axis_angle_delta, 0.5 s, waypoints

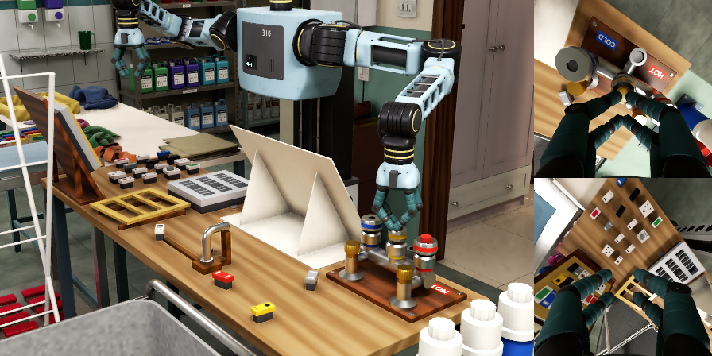R 319 -403 354, 0 0 -100, -71 71 1, 27, tips 19 -22 131, 19 22 131, -19 22 131, -19 -22 131. L 217 616 158, -1 1 -100, -50 86 1, 3, tips 18 11 129, 19 -9 129, -19 -5 129, -19 6 129. Base. Camera 1208 1537 684, -56 -77 -31, -81 59 -1

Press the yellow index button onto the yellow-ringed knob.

right position: 0.1 0.3 0.1; rotation: -0.97 0.26 0.01 0.2; thumb: 0.0 0.0 0.0; index: 0.0 0.0 0.0; middle: 0.0 0.0 0.0; ring: 0.0 0.0 0.0
left position: 0.0 0.0 -0.2; rotation: -0.55 -0.84 0.00 0.5; gripper: 0.0; thumb: 0.0 -1.2 -0.4; index: 0.0 1.9 -0.9; middle: 0.0 1.5 -0.8; ring: 0.0 -1.5 -0.8
base: 0.0 0.0 0.0
